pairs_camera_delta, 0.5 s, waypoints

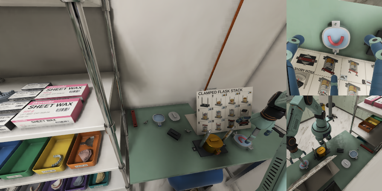R 624 210 626, 11 73 68, -97 -8 24, 136, tips 0 -76 147, 66 38 147, -66 38 147. Base. Camera 663, 0 -80 -60

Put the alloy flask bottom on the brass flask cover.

position x=+5 y=+27 z=+32 rotation rx=-6.6 ry=-3.5 rz=+4.8 grip=-1 index index_x=+0 index_y=+0 index_z=+0 middle middle_x=+0 middle_y=+0 middle_z=+0 | base forward=+0 left=+0 turn_left=+0.0
